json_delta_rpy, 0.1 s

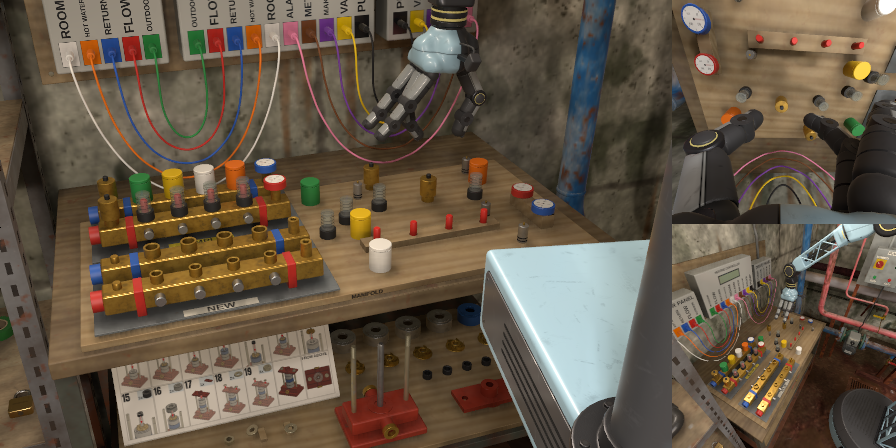R 849 120 169, -2 5 -100, -21 98 5, 55, tips 0 -41 176, 30 118 163, 0 38 178, -30 118 163. Camera -328 396 630, 88 -7 -48, -9 -100 -2

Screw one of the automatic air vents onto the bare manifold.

{"arm": {"position": {"x": 5.0, "y": 1.6, "z": -12.3}}}
